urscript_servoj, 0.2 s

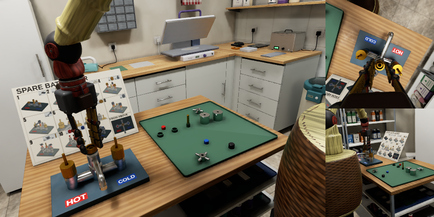R joints -42 37 28 69 0 47 -158, 545 462 146, 0 0 -100, -34 94 0, 32. Torso joints 371. Base. Camera -19 533 486, 78 -46 -42, -54 -84 -7
servoj([-0.7300, 0.6421, 0.4824, 1.1978, 0.0005, 0.8154, -2.7603])
rq_move(193)
set_torso([0.371])
set_base([0.000, 0.000, 0.0000])

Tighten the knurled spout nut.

servoj([-0.7280, 0.6424, 0.4822, 1.1976, 0.0026, 0.8169, -2.2865])
rq_move(253)
set_base([0.000, 0.000, 0.0002])
